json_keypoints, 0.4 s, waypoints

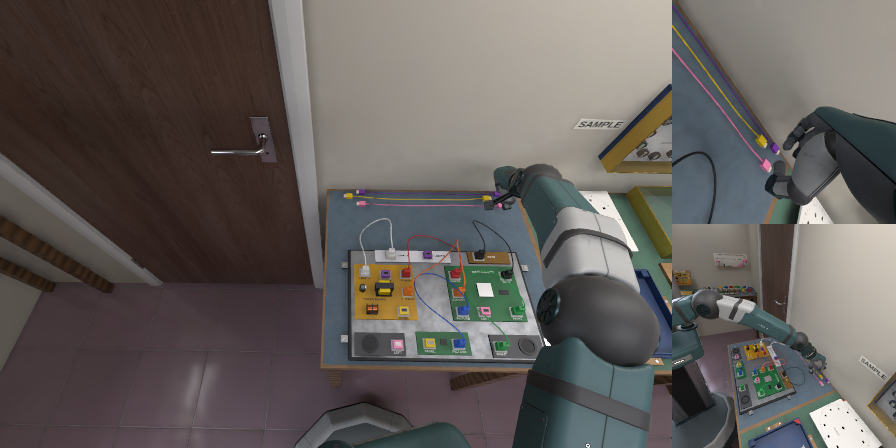R 497 637 53, 30 -7 -95, 21 98 0, 10, tips 18 29 106, 18 65 108, 6 43 74. Base. Head 77 58. Camera -45 240 742, 11 51 -85, 98 -22 0
{"arm": {"points": [461.4, 645.4, 167.4, 493.9, 622.4, 53.2, 500.3, 652.2, 53.1], "thumb": [17.9, 28.9, 106.1], "index": [17.7, 65.2, 108.0], "middle": [5.9, 43.4, 74.3]}, "base": [0.0, 0.0, 0.000], "head": [1.350, 1.019]}

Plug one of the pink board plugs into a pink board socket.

{"arm": {"points": [493.1, 655.0, 164.6, 526.2, 631.7, 50.6, 533.4, 661.5, 50.7], "thumb": [17.7, 28.3, 106.6], "index": [17.7, 65.2, 107.9], "middle": [5.7, 43.6, 73.8]}, "base": [-0.3, 0.0, 0.000], "head": [1.348, 1.019]}
